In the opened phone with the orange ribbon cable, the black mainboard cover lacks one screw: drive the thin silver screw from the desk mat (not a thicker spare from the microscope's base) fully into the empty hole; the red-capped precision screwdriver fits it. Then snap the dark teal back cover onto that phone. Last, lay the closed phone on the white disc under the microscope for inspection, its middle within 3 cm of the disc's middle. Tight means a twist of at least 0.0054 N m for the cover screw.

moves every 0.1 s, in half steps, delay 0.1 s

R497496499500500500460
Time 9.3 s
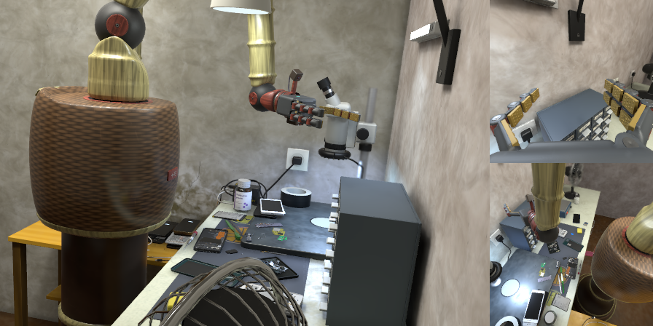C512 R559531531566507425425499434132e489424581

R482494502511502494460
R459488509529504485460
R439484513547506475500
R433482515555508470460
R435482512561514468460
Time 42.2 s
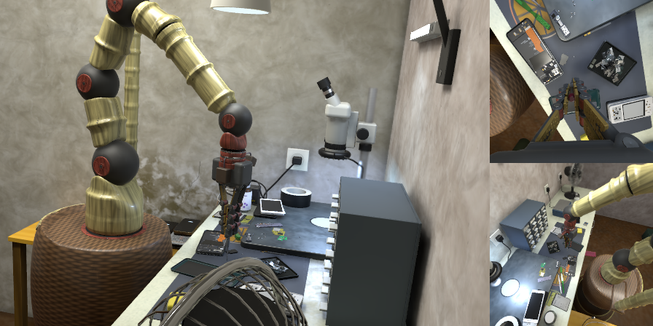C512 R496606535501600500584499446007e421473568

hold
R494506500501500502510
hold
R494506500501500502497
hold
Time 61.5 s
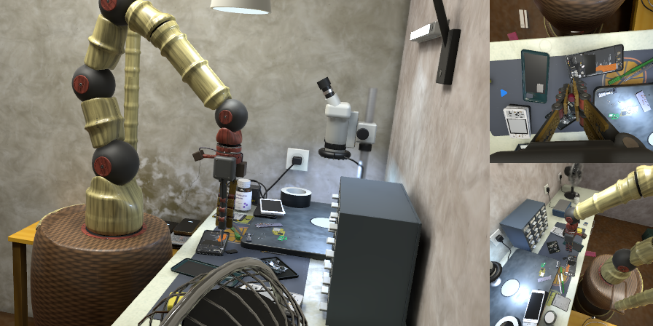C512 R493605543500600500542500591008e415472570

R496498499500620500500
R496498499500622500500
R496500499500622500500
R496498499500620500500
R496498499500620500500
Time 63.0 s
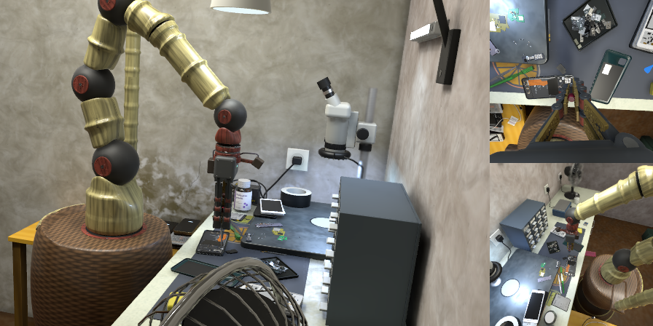C512 R492605543500600500487500401008e414472571

hold
R497496499
R497492499500492500500
R497492499500454500500
R497494499500412500500
R499496498500386500500
R499496498502380499500
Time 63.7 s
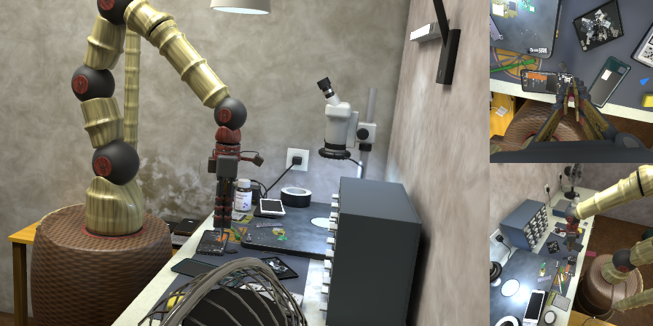C512 R492604543500600500527500404008e414472571

R499498498502380499500
R497498497502380499500
R499498496500380500500
R499496498500378500500
R499496498500378500500
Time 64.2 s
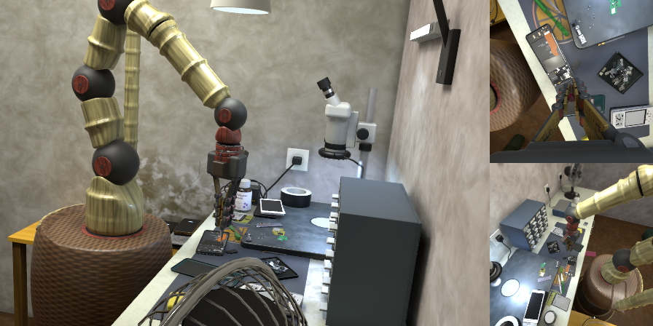C512 R492604543500600500597500474008e415472571

R499496498502380499500
R499498498502380499500
R500498500502380499500
R500498500499378498500
R500496500499380498500
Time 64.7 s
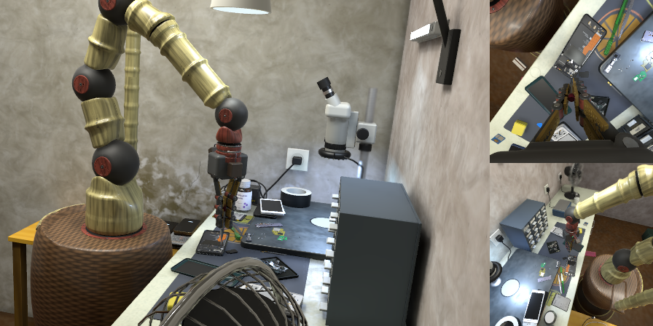C512 R493604543500600500571500570008e415472571

R498498501500380500500
R498498501500380500500
R498498501500378500500
R498496501502378499500
R498496501500378500500
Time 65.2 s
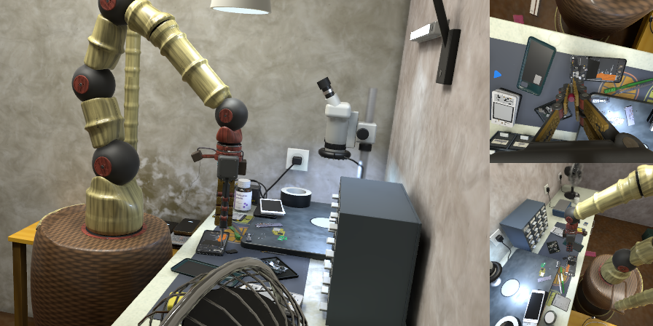C512 R493604543500600500475500597008e415472571

R498498501500380500500
R498498501500380500500
R496498501502380499500
R498496501502378499500
R496496499500378500500
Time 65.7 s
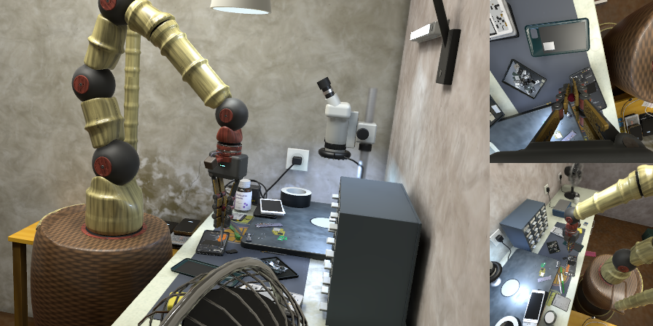C512 R493604543500600500404500528008e415472571

R497496499499380498500
R496498499499380498500
R496498499502380499500
R496498499500386500500
R497498499500426500500
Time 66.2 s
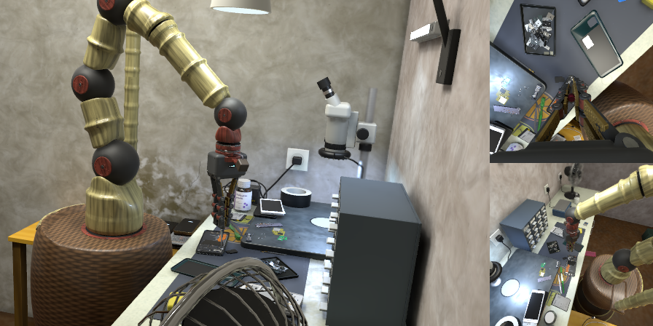C512 R492604543500600500427500431008e414472571

R497496499500468500500
hold
hold
hold
R500502500
R500506500500508500500
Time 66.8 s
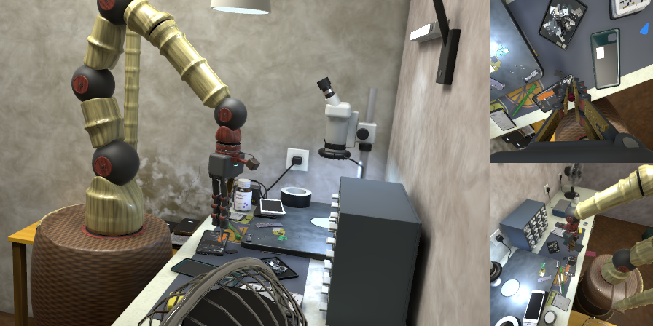C512 R492604543500600500445500416008e414472571

R498504501500546500500
R497500499500588500500
R497498499500614500500
R500498500500620500500
R500498500500622500500
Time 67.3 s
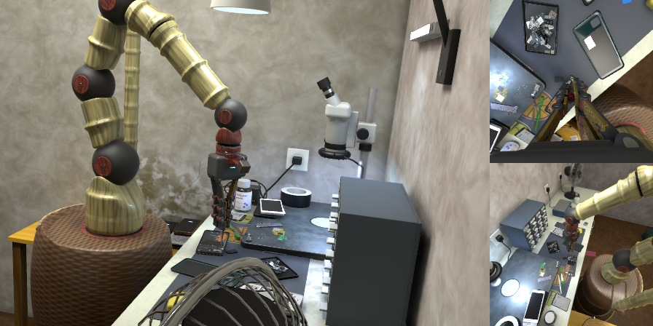C512 R493605543500600500407500462008e415472571

R499498498500620500500
R499498498500620500500
R499498498500620500500
R499498498500622500500
R497498499500622500500
